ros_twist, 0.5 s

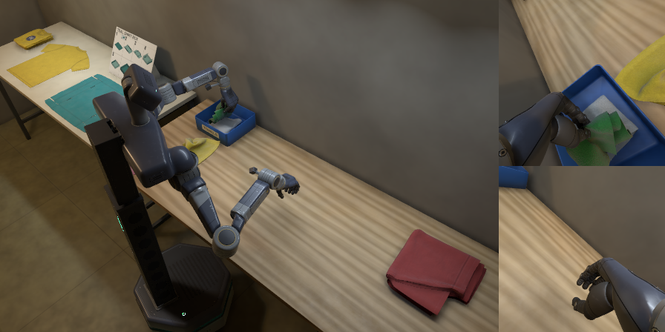R 466 -308 938, 5 1 -100, 94 34 5, 23, tips 15 28 124, 21 66 125, 4 66 126, -13 66 122, -27 68 110. L 561 366 928, -11 41 -91, -24 87 42, 3, tips 14 -33 126, 22 -50 126, 5 -52 126, -12 -48 122, -28 -49 109. Base. Camera -253 -1320 2305, 35 63 -69, 84 -53 -6

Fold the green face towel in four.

right_twist: {linear: {x: 0.000, y: 0.000, z: 0.000}, angular: {x: 0.00, y: 0.00, z: 0.00}}
right_gripper: {position: 0.024}
right_thumb: {thumb_x: 0.000, thumb_y: 0.000, thumb_z: 0.000}
right_index: {index_x: 0.000, index_y: 0.000, index_z: 0.000}
right_middle: {middle_x: 0.000, middle_y: 0.000, middle_z: 0.000}
right_ring: {ring_x: 0.000, ring_y: 0.000, ring_z: 0.000}
right_little: {little_x: 0.000, little_y: 0.000, little_z: 0.000}
left_twist: {linear: {x: -0.010, y: 0.024, z: 0.099}, angular: {x: -0.19, y: -0.05, z: 0.01}}
left_gripper: {position: 0.000}
left_thumb: {thumb_x: 0.000, thumb_y: 0.000, thumb_z: 0.000}
left_index: {index_x: 0.000, index_y: 0.000, index_z: 0.000}
left_middle: {middle_x: 0.000, middle_y: 0.000, middle_z: 0.000}
left_ring: {ring_x: 0.000, ring_y: 0.000, ring_z: 0.000}
left_little: {little_x: 0.000, little_y: 0.000, little_z: 0.000}
cmd_vel: {linear: {x: 0.000, y: 0.000}, angular: {z: 0.000}}
